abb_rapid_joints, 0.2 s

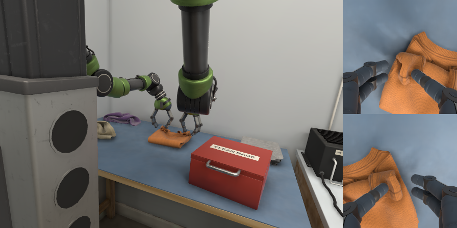R joints -7 25 69 37 -79 111, 634 -84 57, 0 0 -100, -27 -96 0, 37, tips 0 -28 146, 12 26 146, -12 26 147. L joints -8 26 68 37 -78 110, 636 74 57, 0 0 -100, 25 -97 -1, 36, tips 0 27 146, 12 -26 147, -12 -26 147. Torso joints 678. Base. Camera -326 -361 397, 90 36 -25, 39 -92 7
T_ROB_R: MoveAbsJ [-7.3,24.8,69.3,37.2,-78.6,110.6], vmax, fine, tool0;
T_ROB_R: g_MoveTo 36.6;
T_ROB_R: Set_thumb [0.0,-27.6,145.9];
T_ROB_R: Set_index [11.5,26.4,146.5];
T_ROB_R: Set_middle [-11.5,25.9,146.5];
T_ROB_L: MoveAbsJ [-8.4,25.8,67.8,36.9,-78.5,110.4], vmax, fine, tool0;
T_ROB_L: g_MoveTo 36.5;
T_ROB_L: Set_thumb [0.0,27.3,145.8];
T_ROB_L: Set_index [11.5,-26.4,146.6];
T_ROB_L: Set_middle [-11.5,-26.1,146.6];
Set_torso [677.7];
Set_base [0.0,0.0,0.0];

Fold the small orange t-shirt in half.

T_ROB_R: MoveAbsJ [-7.2,25.0,72.9,36.9,-81.7,112.8], vmax, fine, tool0;
T_ROB_R: g_MoveTo 36.5;
T_ROB_R: Set_index [11.5,27.1,146.6];
T_ROB_R: Set_middle [-11.5,25.7,146.6];
T_ROB_L: MoveAbsJ [-8.3,26.0,71.4,36.5,-81.6,112.5], vmax, fine, tool0;
T_ROB_L: g_MoveTo 36.2;
T_ROB_L: Set_thumb [0.0,27.9,146.2];
T_ROB_L: Set_index [11.5,-27.1,147.0];
T_ROB_L: Set_middle [-11.5,-25.7,146.5];
